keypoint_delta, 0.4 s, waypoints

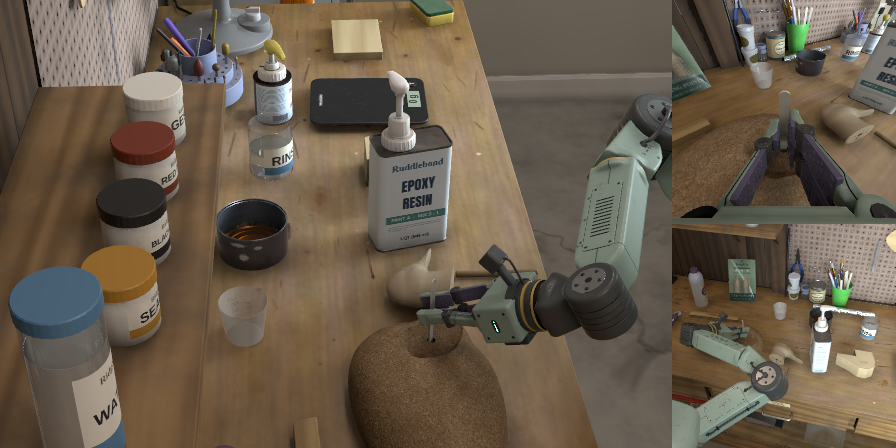R 126 967 1121, -74 48 48, 54 -1 84, 8. Base. Camera 1980, 0 59 81, 100 0 0

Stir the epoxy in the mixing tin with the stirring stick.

R501501501506500507497500494 B501500500
